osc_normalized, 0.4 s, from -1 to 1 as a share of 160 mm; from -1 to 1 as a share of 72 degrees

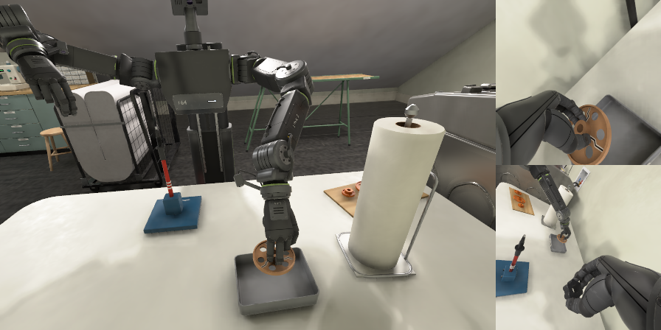R 510 -236 381, 0 -1 -100, 65 76 0, 19, tips 13 23 104, 20 56 106, 5 53 105, -9 36 47, -18 35 43. L 705 213 103, 0 0 -100, -100 0 0, 18, tips 12 -21 104, 20 -51 105, 5 -53 105, -8 -36 47, -18 -35 42. Base. Camera 1049 159 487, -89 2 -45, 5 100 -4

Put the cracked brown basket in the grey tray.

[0.000, 0.000, 0.000, 0.000, 0.000, 0.000, 0.92, 0.000, 0.000, 0.000, 0.000, 0.000, 0.000, 0.000, 0.000, 0.000, 0.000, 0.000, 0.000, 0.000, 0.000, 0.000, 0.015, -0.016, -0.295, 0.000, 0.000, 0.000, 0.94, 0.000, 0.000, 0.000, 0.000, 0.000, 0.000, 0.000, 0.000, 0.000, 0.000, 0.000, 0.000, 0.000, 0.000, 0.000, 0.000, 0.000, 0.000]
